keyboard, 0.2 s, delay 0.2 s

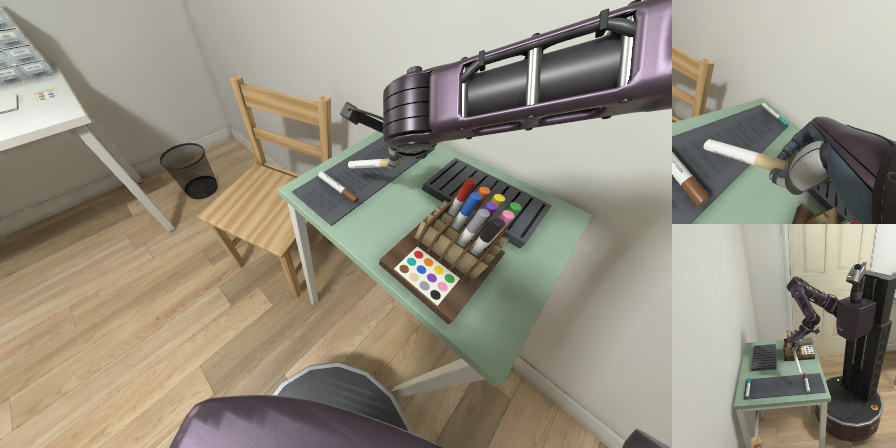R 112 285 372, -8 97 22, 56 -14 82, 4, tips 12 28 104, 13 51 105, 6 37 53, -9 35 48, -18 34 43. Base. Camera 410, 0 79 61, 100 0 0

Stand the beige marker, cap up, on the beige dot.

> d10 r21 s26 k5 q4 l12 x4
